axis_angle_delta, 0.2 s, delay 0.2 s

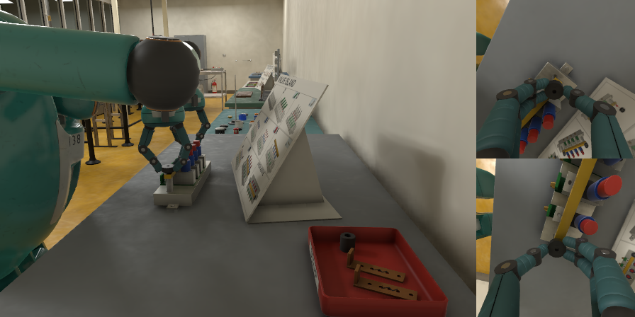R 335 -62 90, 0 1 -100, 100 7 0, 20, tips 0 -19 145, 12 19 146, -12 18 146. L 410 162 89, 0 -1 -100, 95 32 0, 20, tips 0 18 145, 12 -18 146, -12 -19 147. Base. Camera 321 -855 317, 21 94 -27, 98 -22 -2

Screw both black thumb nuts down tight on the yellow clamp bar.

right position: 0.1 0.1 0.0; rotation: 0.00 0.01 -1.00 51.0; gripper: 0.6; thumb: 0.0 1.5 -0.6; index: 0.0 -1.1 -0.4; middle: 0.0 -1.2 -0.4
left position: -0.1 -0.2 0.0; rotation: 0.00 -0.01 -1.00 51.0; gripper: 0.5; thumb: 0.0 -1.6 -0.6; index: 0.0 1.0 -0.3; middle: 0.0 1.3 -0.4
